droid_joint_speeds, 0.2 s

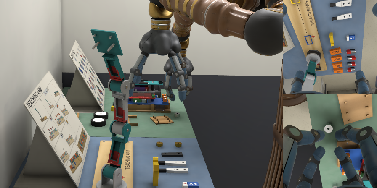R joints -59 97 120 146 -67 -68 -45, 385 -251 96, 1 0 -100, 71 -71 1, 36, tips 0 -28 179, 28 0 179, 0 28 179, -28 0 179. L joints 75 89 -81 135 95 -98 99, 480 332 287, 0 0 -100, -78 -63 0, 195, tips 0 110 179, 110 0 179, 0 -110 179, -110 0 179. Torso joints 390. Base. Camera 506 1751 652, 2 -96 -27, -100 -2 2

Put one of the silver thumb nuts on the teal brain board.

[0.01, -0.10, 0.12, -0.02, 0.16, -0.01, -0.04, 0.82, 0.000, 0.000, 0.000, 0.000, 0.000, 0.000, 0.000, 0.000, 0.000, 0.000, 0.000, 0.000, 0.00, 0.00, 0.00, 0.00, 0.00, 0.00, 0.00, 0.00, 0.000, 0.000, 0.000, 0.000, 0.000, 0.000, 0.000, 0.000, 0.000, 0.000, 0.000, 0.000, 0.000, 0.000, 0.000, 0.00]
